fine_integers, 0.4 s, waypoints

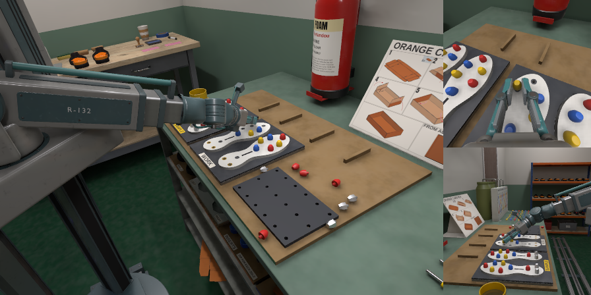R 359 582 66, 8 84 -53, 100 -10 0, 17. Base. Camera 740 -208 525, -46 70 -54, 87 47 -12
35855,58154,6585,-17006,-15376,-9411,1716,0,0,0

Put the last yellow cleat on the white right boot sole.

35836,58052,5948,-17003,-15395,-9385,0,5,-2,1
